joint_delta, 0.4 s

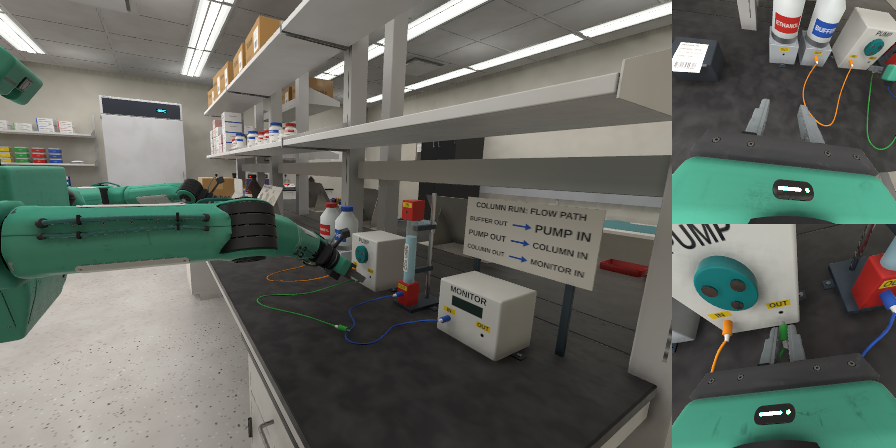R joints 91 7 -112 60 -137 47 83, 883 -16 952, 82 1 -58, 2 -100 0, 13. L joints 63 83 -58 124 -126 49 44, 607 398 1093, 84 -12 -53, -14 -99 0, 43. Torso joints 628. Base. Camera 358 -808 1293, 47 86 -18, 88 -48 2

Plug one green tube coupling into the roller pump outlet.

R489477507429532467446487 L500499500500500500500500 B500500500
